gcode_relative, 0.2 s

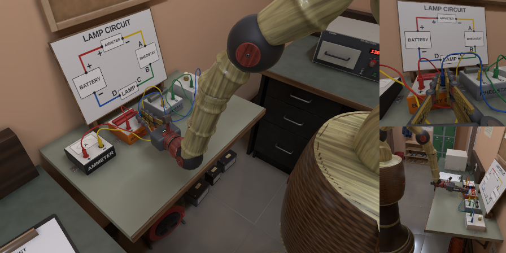R 746 70 76, 98 -18 -6, -18 -98 1, 11. Base. Camera 112 548 710, 48 -57 -66, -76 -64 0

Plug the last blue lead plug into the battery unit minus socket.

G91 G1 X0.2 Y0.3 Z-2.2 A0.0 B0.0 C0.0 S0.0
